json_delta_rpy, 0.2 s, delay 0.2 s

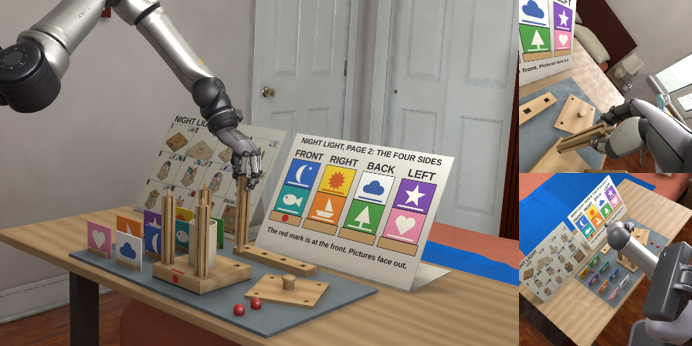R 316 -498 210, 1 -1 -100, -42 -91 0, 16, tips 13 24 104, 20 52 106, 5 52 106, -8 35 49. Base. Camera -1076 -964 526, 94 29 -20, 31 -95 4

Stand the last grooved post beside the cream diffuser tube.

{"arm": {"position": {"x": 0.6, "y": -0.3, "z": -2.6}, "grip": 0.01}}
